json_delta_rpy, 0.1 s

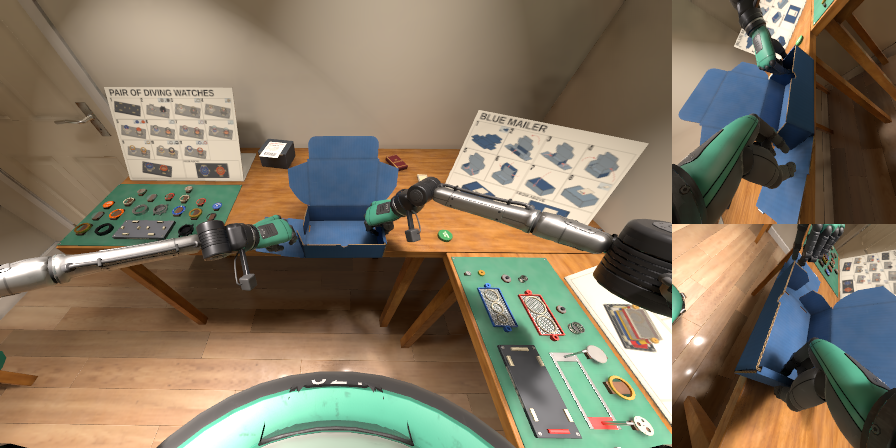R 515 -129 916, 19 -19 -96, 23 96 -14, 0, tips 13 34 124, 18 51 121, 7 46 60, -10 43 56, -22 42 51. L 458 143 934, 38 1 -93, -47 86 -18, 7, tips 15 -31 124, 16 -62 126, 7 -43 74, -10 -40 66, -22 -40 60. Base. Head 0 48. Camera 83 2 1450, 66 0 -75, 0 -100 0

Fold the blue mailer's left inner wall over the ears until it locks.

{"left": {"position": {"x": 5.9, "y": -13.3, "z": -1.2}}}
